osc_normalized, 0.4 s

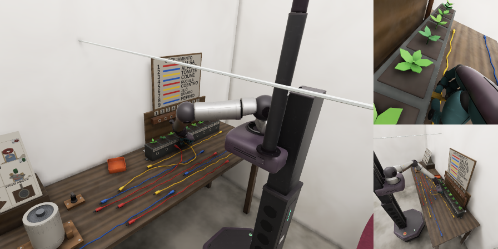R 612 -43 33, 26 -2 -96, -6 -100 0, 1, tips 17 35 105, 19 58 107, 6 46 63, -10 43 56, -22 42 50. Base. Camera -372 907 834, 65 -63 -43, -69 -72 3

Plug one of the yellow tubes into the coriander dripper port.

[0.014, 0.006, 0.001, 0.000, 0.000, 0.000, 1.00, -0.010, -0.002, 0.004, 0.000, 0.000, 0.000, 0.000, 0.000, 0.000, 0.000, 0.000, 0.000, 0.000, 0.000, 0.000, 0.000, 0.000, 0.000]
